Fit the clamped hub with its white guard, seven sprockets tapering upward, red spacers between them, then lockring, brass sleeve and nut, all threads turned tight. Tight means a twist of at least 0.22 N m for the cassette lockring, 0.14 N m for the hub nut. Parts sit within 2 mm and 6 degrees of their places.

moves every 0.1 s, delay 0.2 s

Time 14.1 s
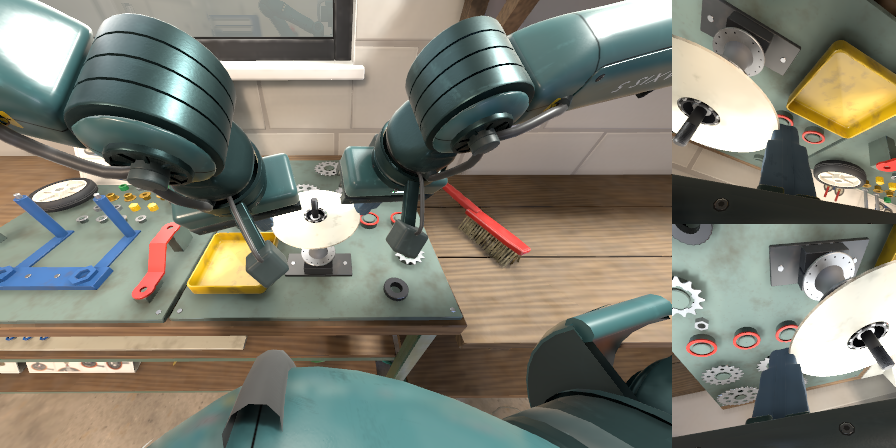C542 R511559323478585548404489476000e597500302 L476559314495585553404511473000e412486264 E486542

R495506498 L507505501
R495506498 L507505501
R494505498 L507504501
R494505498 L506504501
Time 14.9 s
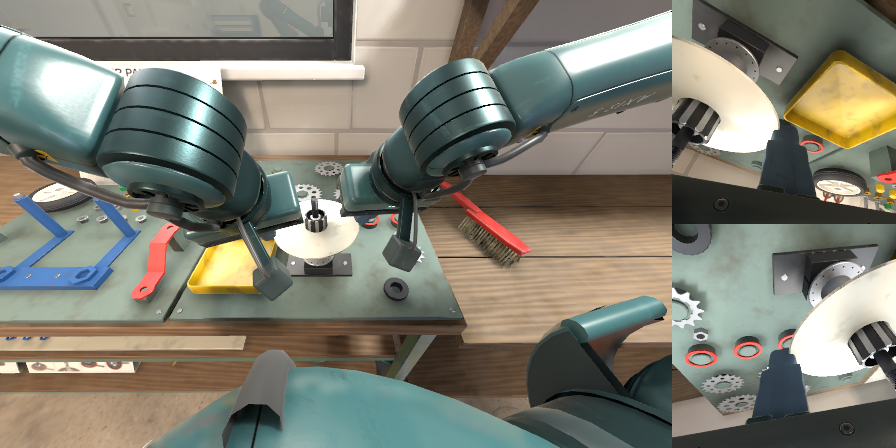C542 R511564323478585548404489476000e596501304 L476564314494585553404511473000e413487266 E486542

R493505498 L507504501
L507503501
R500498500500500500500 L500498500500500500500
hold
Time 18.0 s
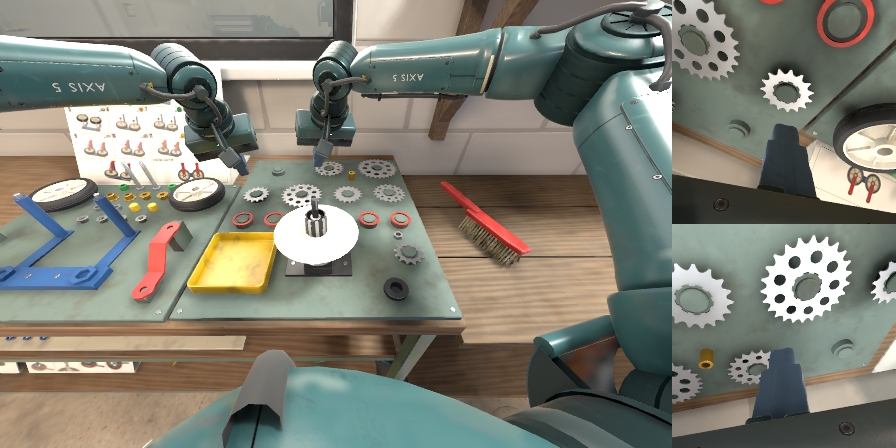C542 R487567379477589539404487474000e569512322 L449567369499589545404512474000e407509281 E486542

R484516533 L489515534500500500500
R489511522 L493511523
R494505511 L497505512
L499501504
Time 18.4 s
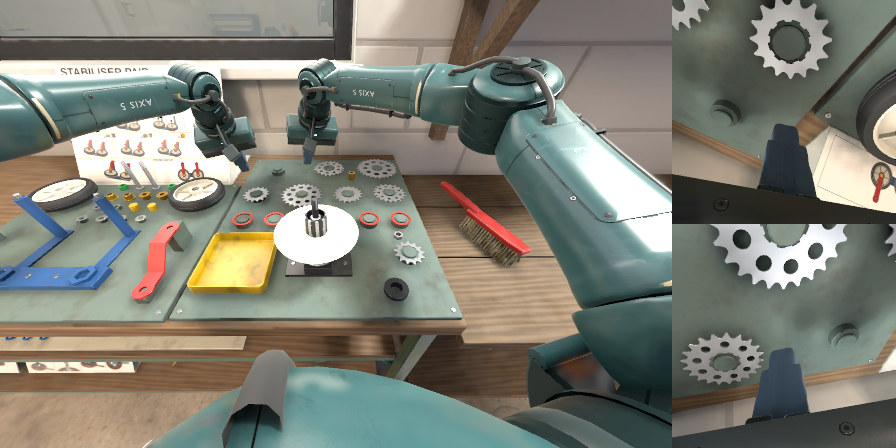C542 R479574395477590537404486474000e551522326 L442574386501590543404513474000e415520290 E486542

hold
R500500500
B500500499
B500498491
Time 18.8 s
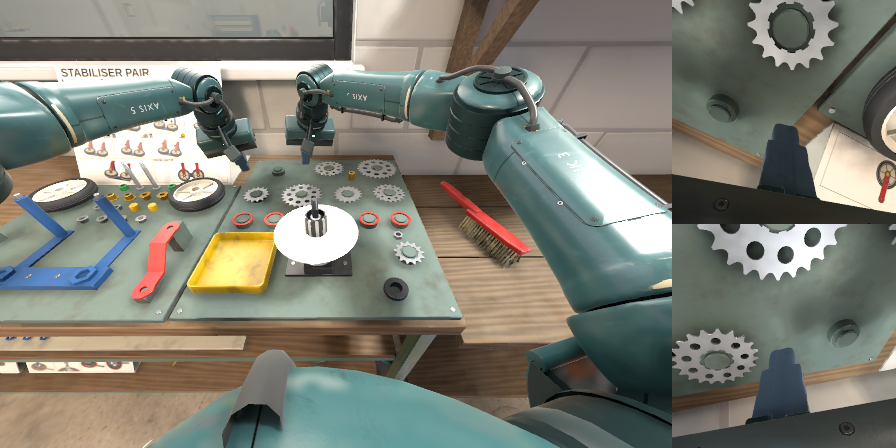C542 R478574397477590538404487474000e548524327 L442574388500590544404513475000e417523292 E486542

B500496475
B501493458
B501490444
B501489435
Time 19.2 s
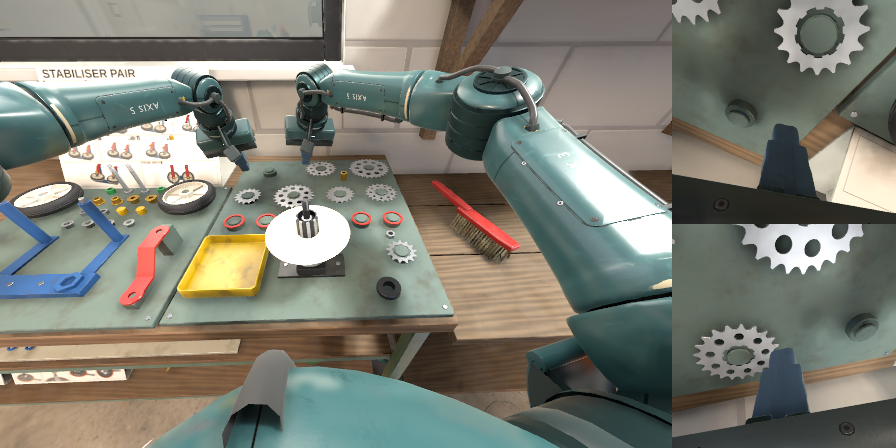C542 R478574397477590538404487474000e546524327 L442574388501590544404513474000e416523291 E486542

B500488432
B500489435
B501490443
B501493455
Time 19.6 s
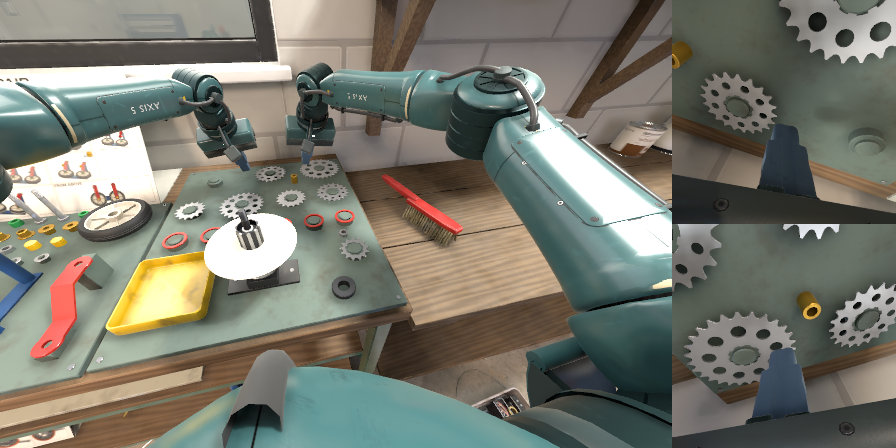C542 R478575397477590538404487474000e545524327 L442574387500590544404513474000e415523290 E486542

B501495471
B500498488
hold
hold
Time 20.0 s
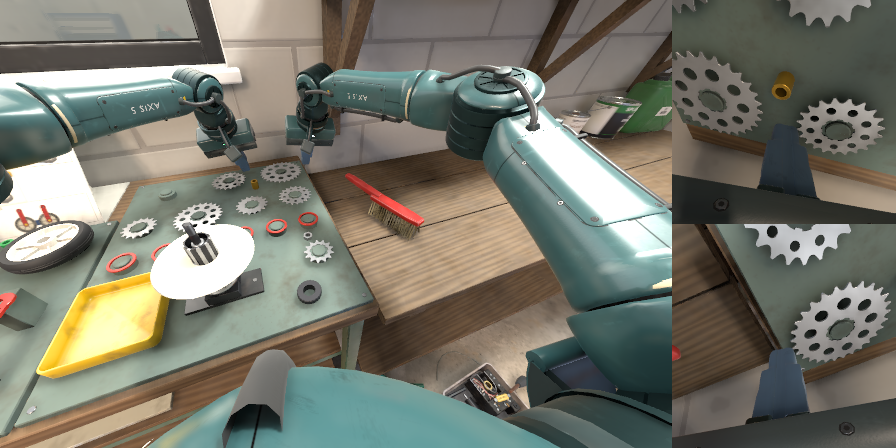C542 R478574397477590538404486474000e547524327 L442574387500590544404513474000e417523292 E486542

hold
hold
R499504506 L501504507501500500500
R497509513501501500500 L503508514
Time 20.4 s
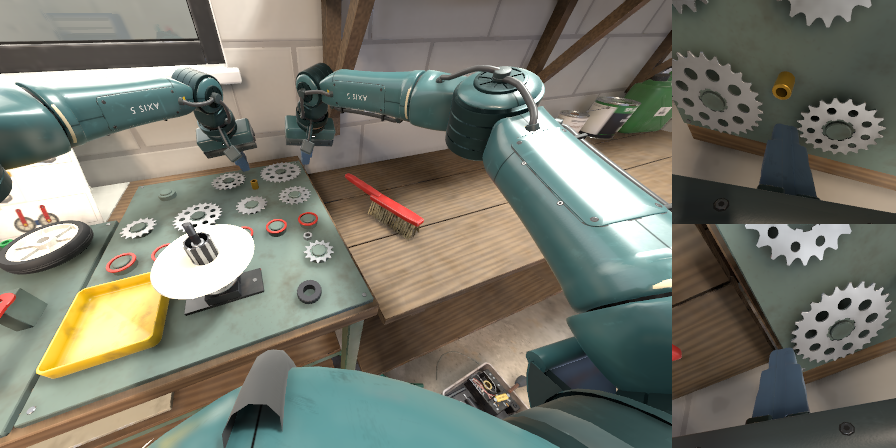C542 R478575397477590538404487474000e548524327 L442574387500590544404513474000e417523292 E486542

R496515516502501501500 L504514518502500501500
R497517514503501501500 L504517516503501501500
R498518510503501500500 L503518512503501501500
R498517506503501500500 L502517507502500500500
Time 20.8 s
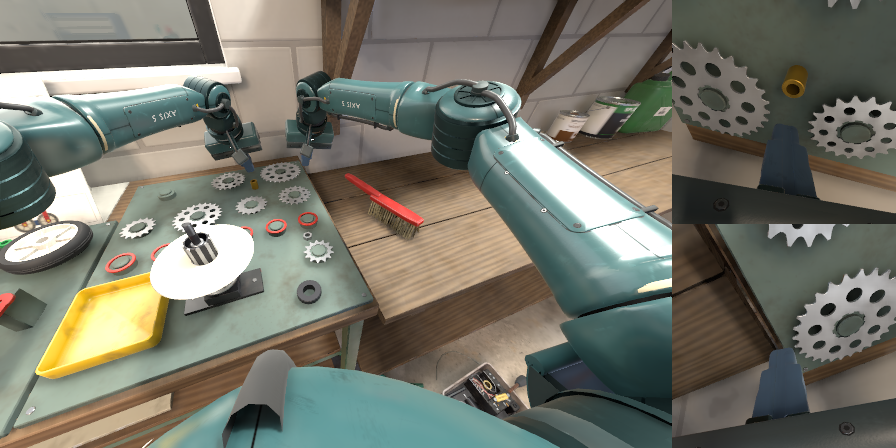C542 R477579402477589540404486475000e544528327 L443578393500589546404513475000e422526295 E486542

R495511501 L505511504
R492503498 L508504503501500500500
R491500498 L509500502
R492500498 L509500502
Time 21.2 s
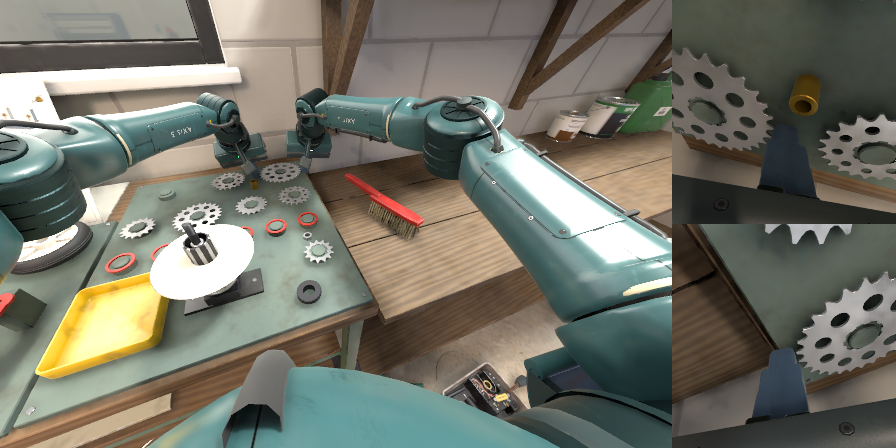C542 R475584404477587543404487475000e542532327 L445584396500588548404513476000e425531297 E486542

R492500497
R492499496 L509499501
R492496496 L508496500
R492492495 L508492500
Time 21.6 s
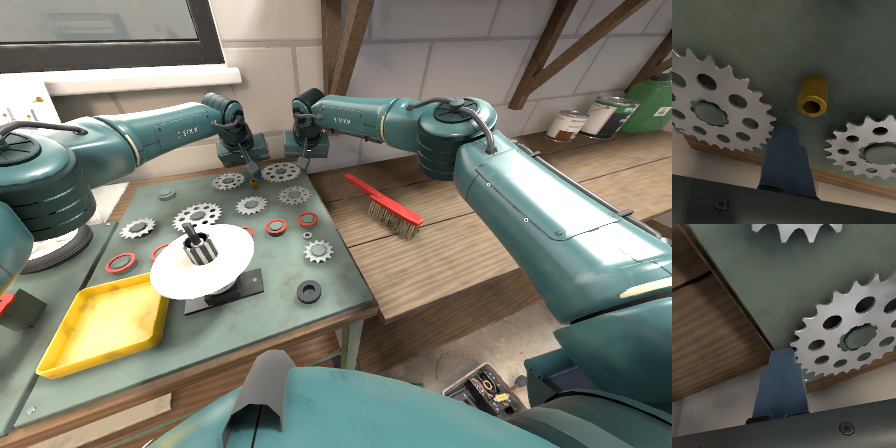C542 R475584404479588543404488476000e539532327 L445584397498588548404512475000e427532297 E486542

R492488492 L508488496
R492486487 L508486491
R491481478 L507481482
R490477469 L506478473
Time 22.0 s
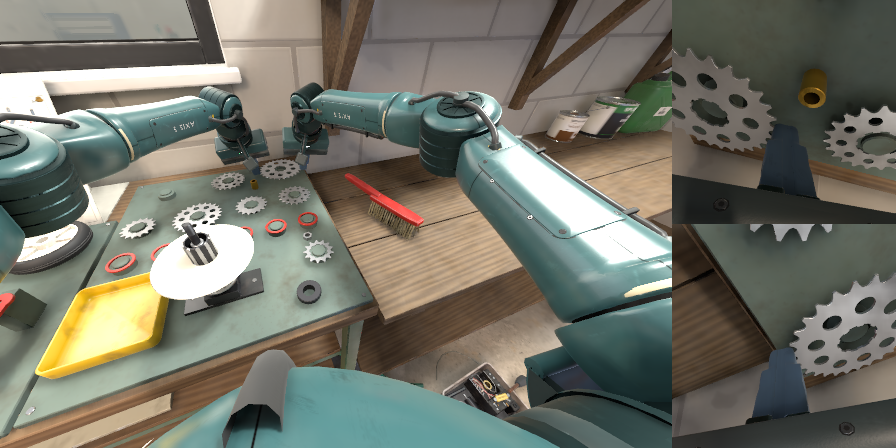C542 R475581403479588543403489476000e540530327 L445581395498588548404511475000e427530297 E486542

R489473461 L505474465
R490472455 L505472459
R490472452 L506472456
R490472450 L505473454e473471470
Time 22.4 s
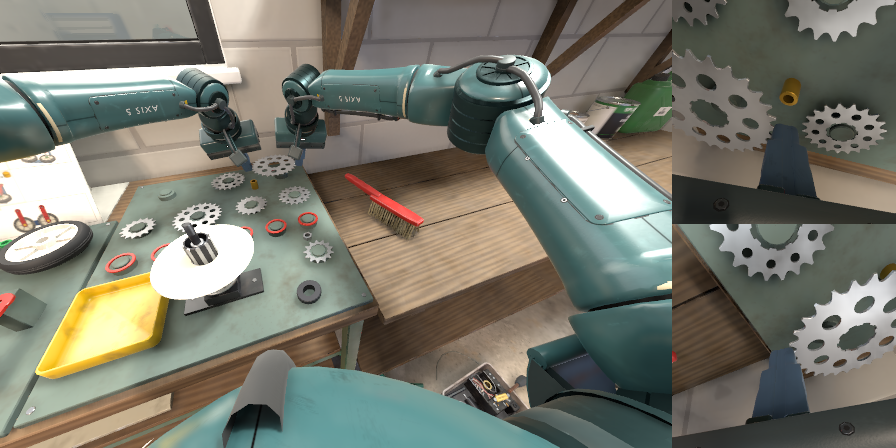C542 R474572391479588544403489477000e547522326 L444572383498588548404511475000e415520290 E486542

R490474450e512472489 L505474454
R490475449 L505475453
R491477449 L505477452
R490478448 L504478452
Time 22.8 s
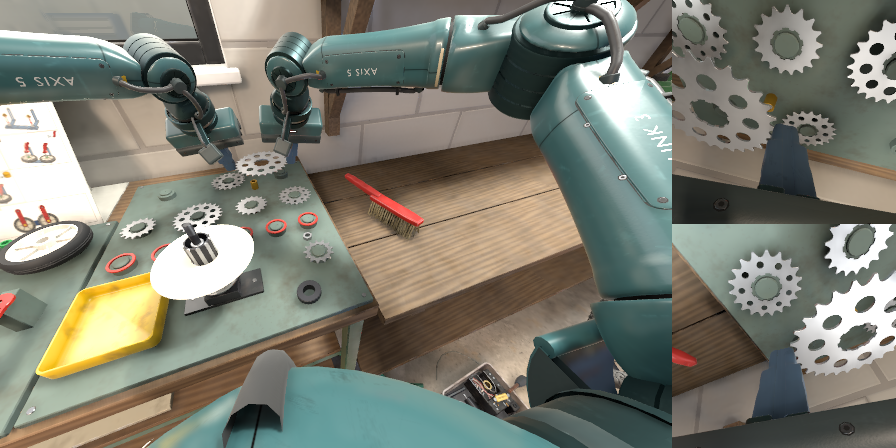C542 R473562372479588543403489477000e554510322 L443561364497588548404511474000e403508278 E486542

R490478448 L504479452
R491479448500499503500 L504480451
R491481447e501479485 L504481451e483492465
R491482447 L504482450e484493464
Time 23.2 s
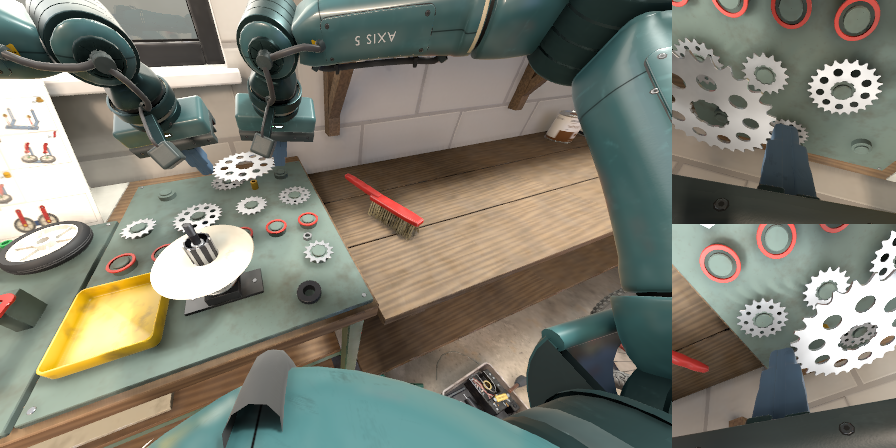C542 R472553352480588543403489477000e558501317 L442553344497588548404511474000e394502264 E486542

R491483446 L504484450e484497465
R490485446499498502500 L504486450e484500466
R490489448 L503489451e485503467
R490492450 L504492453e486505469
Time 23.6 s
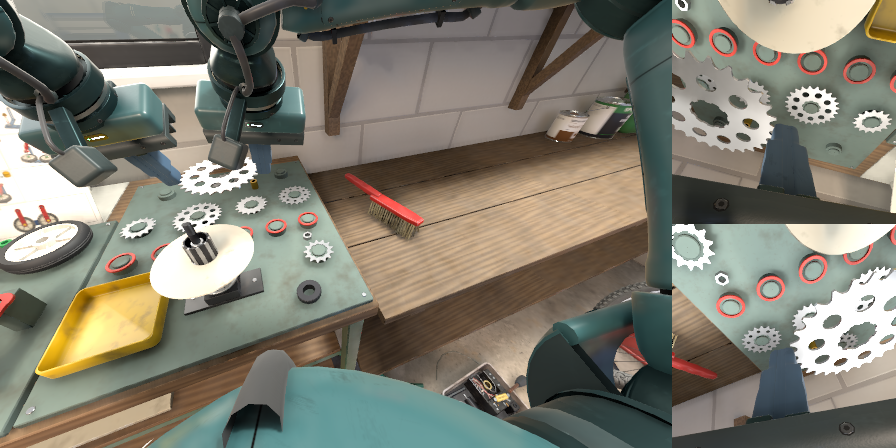C542 R472546331479588544403489477000e558492311 L441546324497588548404511474000e387499249 E486542

R491496456 L504497460
R491501463 L505502467
R492508475 L505508478
R492513485 L506513488
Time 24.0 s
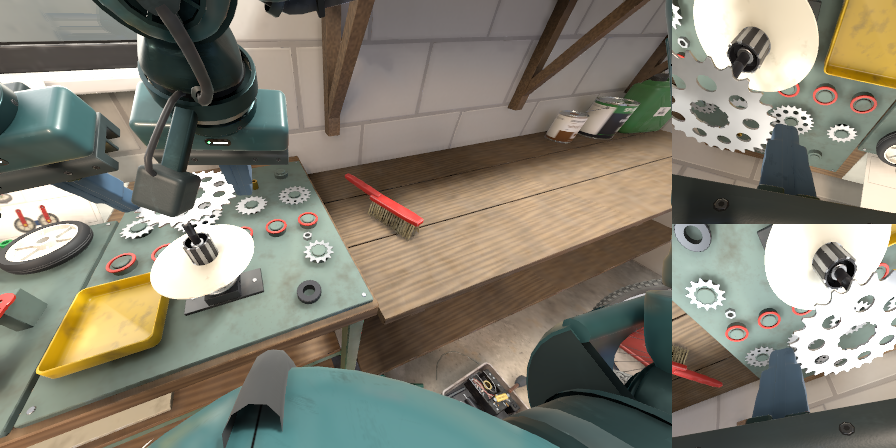C542 R471544313480588544403489477000e555486305 L440544305497588548404511474000e381501236 E486542

R493516492 L506517496
R493517495 L506518500
R493516497 L506517501
R493514497 L507514501e499502501
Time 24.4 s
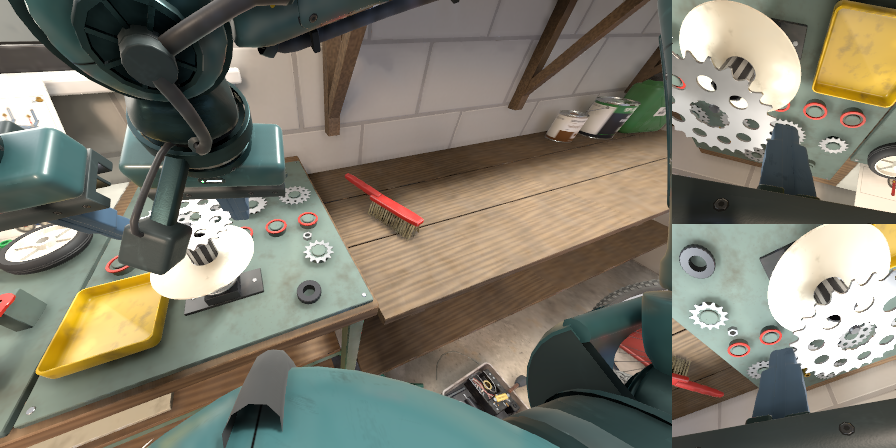C542 R471550308480588543403489477000e553486304 L440550301497588547404511474000e379505233 E486542

R493509497 L507509500
hold
hold
L506499501
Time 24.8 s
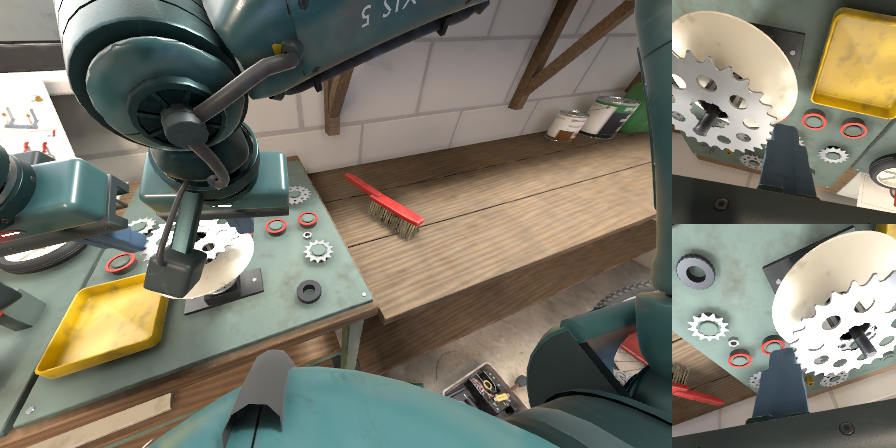C542 R471555308480588543403490477000e551487306 L440555300497588547404511474000e378506234 E486542

hold
R492500497 L506502501
R492503497 L506504500
R492504496 L506505500
R492503497e497498499 L506503501
R492502497 L506503501
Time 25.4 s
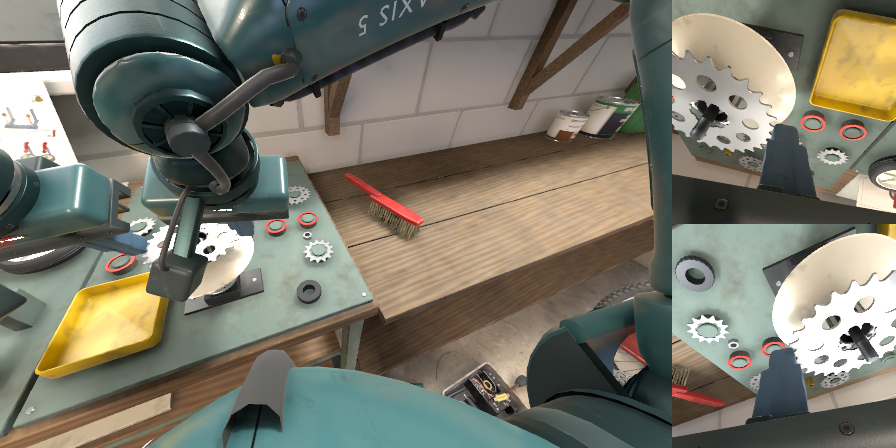C542 R471557308480588543403490477000e551487306 L440556300497588547404511474000e378506234 E486542

R492503497 L506505501
R500500500500500500500 L500500500500500500500
hold
hold
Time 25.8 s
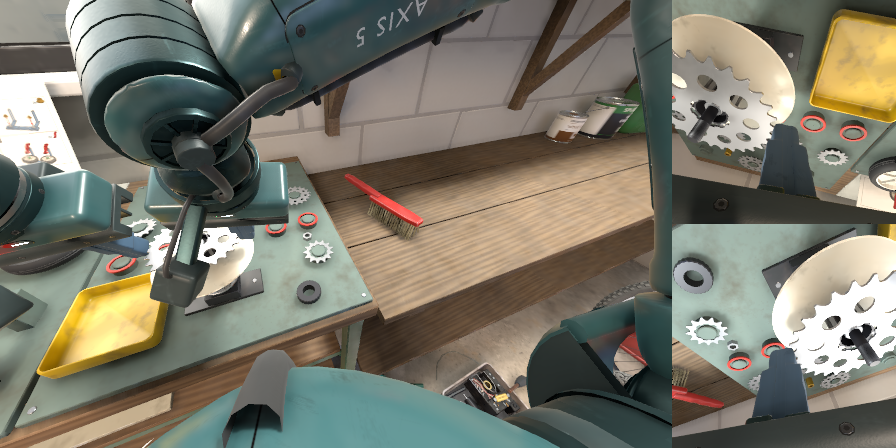C542 R470558308480588544403489477000e550487306 L439557300497588548404511474000e377507234 E486542

hold
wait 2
R498500498 L503501499
R498501497 L504501499
hold
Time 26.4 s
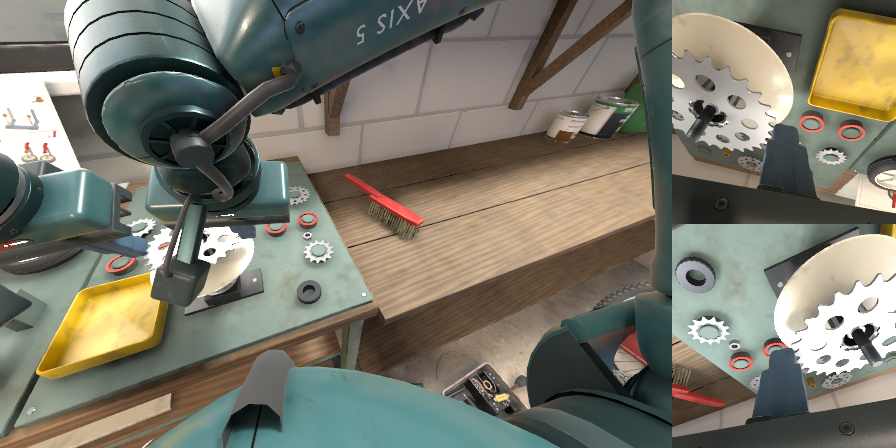C542 R471557308481588544403490478000e550487305 L439557300496588547404510474000e378506234 E486542

R497501498
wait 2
R496501501499495501500 L503502498500497499500
R495501502500492501500 L504502496500494499500
R496501502500494501500 L504501497500495499500
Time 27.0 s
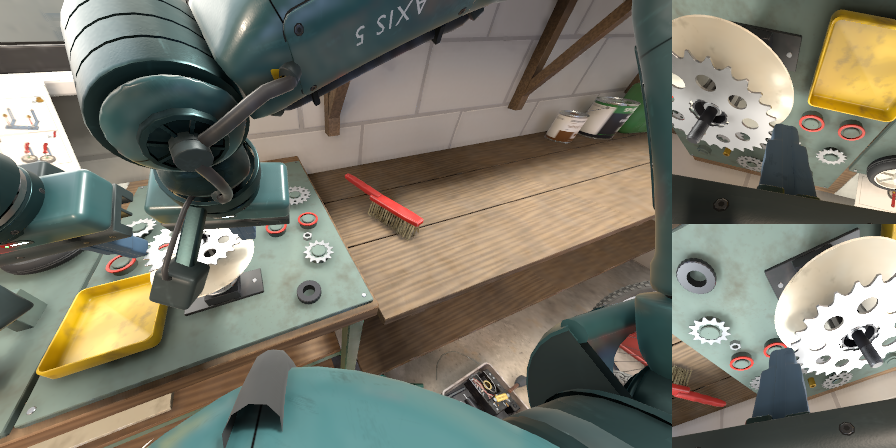C542 R471558308481588544403491478000e550487305 L440557300496588547404510474000e378506234 E486542

R496499500500497501500 L503499499
hold
hold
hold
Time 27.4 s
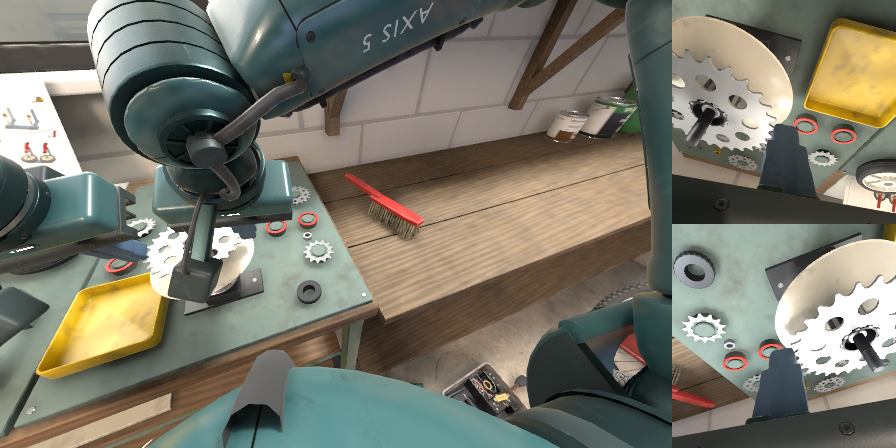C542 R471558309479588542405491471000e551488307 L440557299492588547406509467000e379504235 E486542

R496501499 L503502500
R496503499 L503504500
R496505499 L503506499
R496506499 L503507499
R496506499 L503507499
R496507499 L503507500
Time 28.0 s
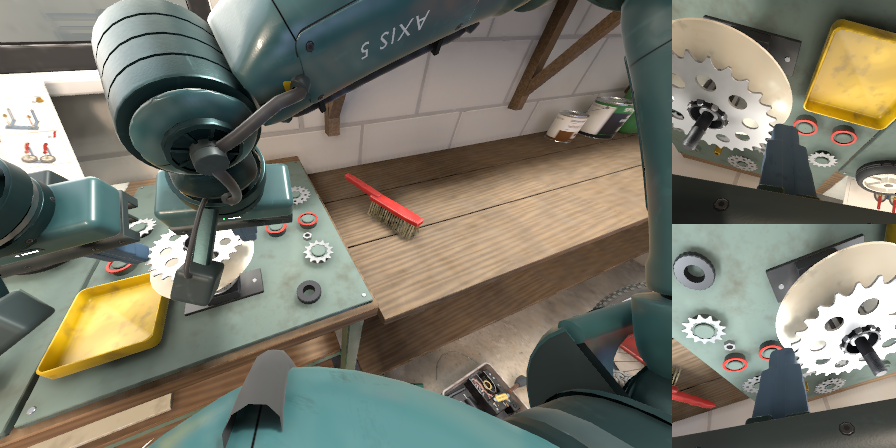C542 R471559309479588543405491471000e551488307 L440558299492588547406509467000e379505235 E486542

R496506499 L503507500
R496506499 L503507499
R496505499 L503506499
R496506499 L503507499
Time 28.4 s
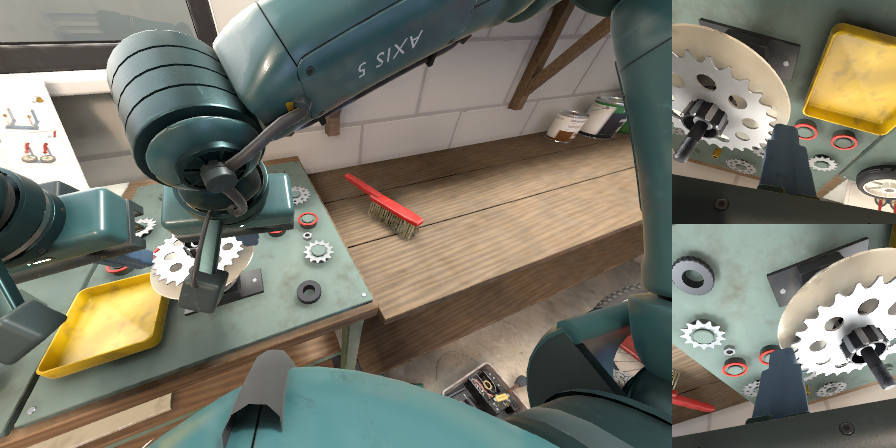C542 R471562309479588543405491471000e550489308 L440561299492588547406510467000e379506236 E486542

R496505499 L503506499
hold
hold
R497501499
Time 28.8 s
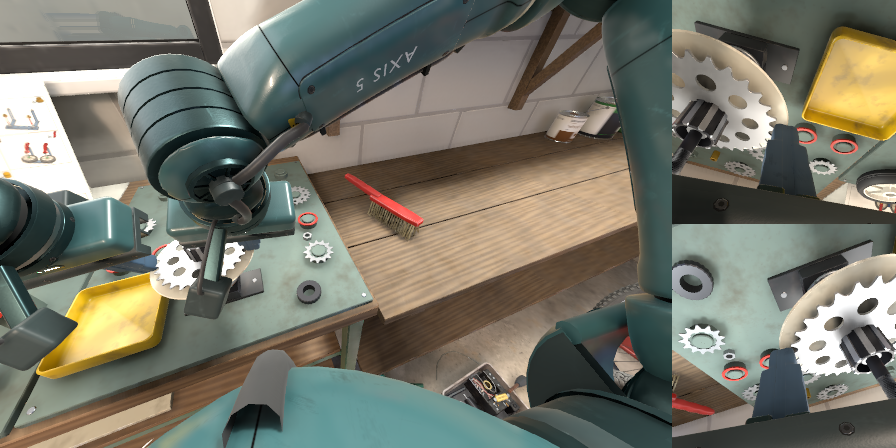C542 R470564309479588543405491471000e549490308 L440563299492588547406510467000e378506237 E486542

R499500499 L501501499
R506497501 L496498498
R515492504 L490493498499500499500
R528486509499500500500 L485486500498498499500e494505484
R539483512497500499500e549501498 L482483503496496498500e497502487
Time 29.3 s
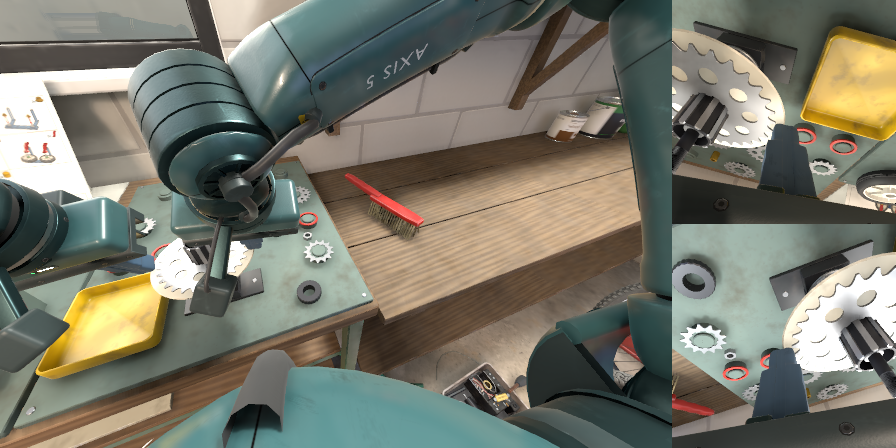C542 R472563309478588542405490471000e551490308 L439562298493588547406510468000e378507236 E486542

R548485513493500497500e556508498 L484487504492492497500
R553489513490500495500e558515499 L487494504489488496500
R556494514487500493500e555521498 L490498504488486495500
R557497514486500492500e550523496 L491499504488486495540
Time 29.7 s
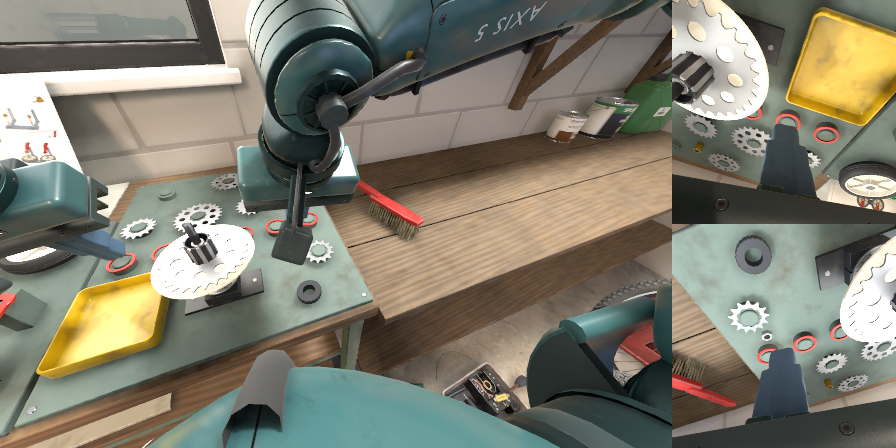C542 R489556314480591536405490471000e570491308 L432557300493592539409511459000e376509231 E486542

R557499513486500492500e545524494 L490501503488486495540
R558500513486501492500e541524492 L490501504488486495540
R558501513486501492500e536523490 L491502505488486495540
R557502514486500492500e531522489 L491503505488487495534
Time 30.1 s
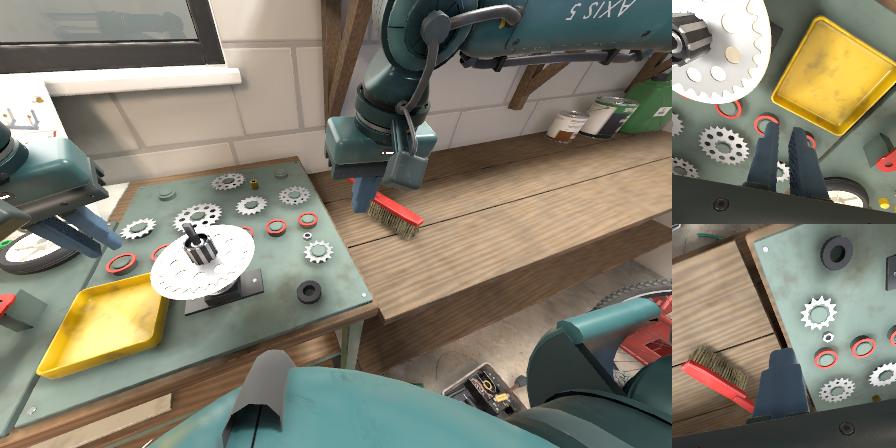C542 R512555320489598518404494472000e592501307 L428557301494598521421509439015e378507235 E486542

R555502514489500494500e529521487 L489503506488488495500
R551502513493500496500 L487504509490489496500
R540501511497501497500 L485504511494493498500
R528501508 L485503512
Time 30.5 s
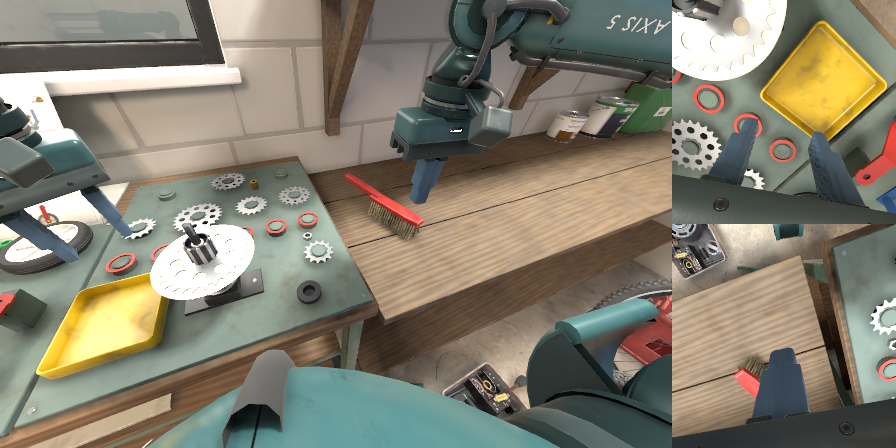C542 R535556326497600501404498473000e606510302 L423558304500600503434502425051e379506240 E486542

R514501504 L489502508
hold
hold
hold
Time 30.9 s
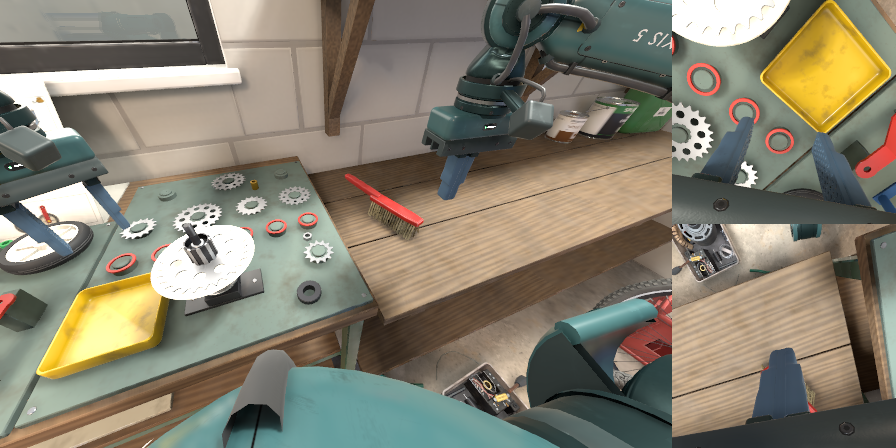C542 R545556329499600500404499474000e613516298 L418559307501600500437500422054e380507243 E486542

R500497501 L500497500
R500491501e499489499 L500491500e500491499
R500482500e500481499 L500482500e500482500
R500476499e500476500 L500476500e500477500
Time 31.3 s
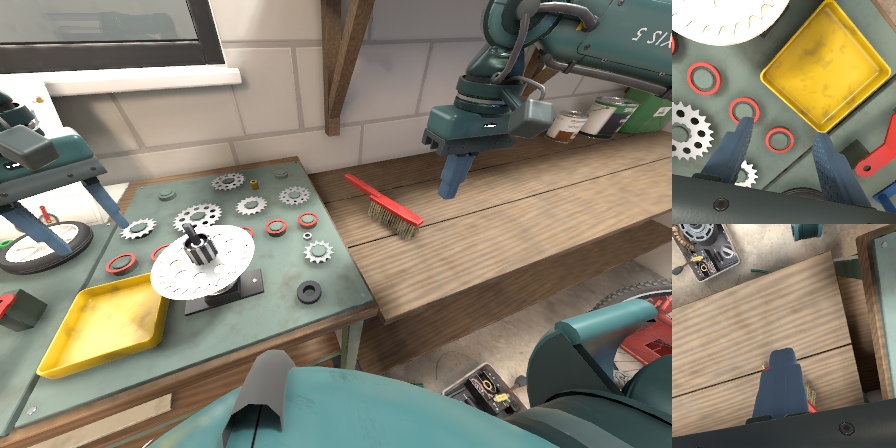C542 R545555329499600500404499474000e613516298 L418558307501600500437500422054e380507243 E486542

R500475500e500477500 L500475500e500477500
R500477500e500478500 L500478500e500478500
R500483500e500480500 L500483500e500479500
R500492500e501488500 L500492500
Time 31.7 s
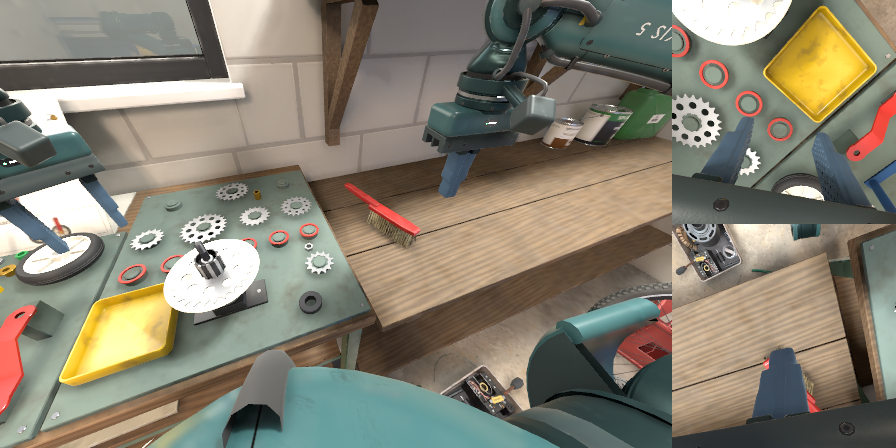C542 R545555329499600500404499474000e613516298 L418558307501600500437500422054e380508243 E486542

L500498500
hold
hold
hold
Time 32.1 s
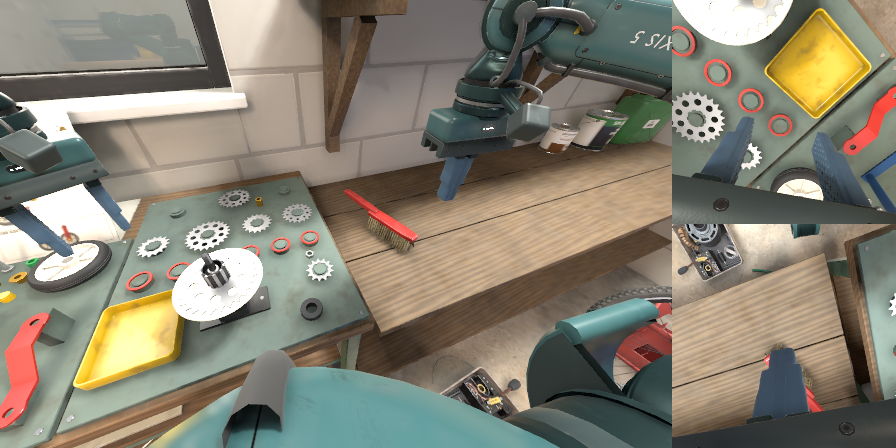C542 R545556329499600500404499474000e613516298 L418559307501600500437500422054e380507243 E486542

hold
B500500492
B500501477
B500502460
B500503446
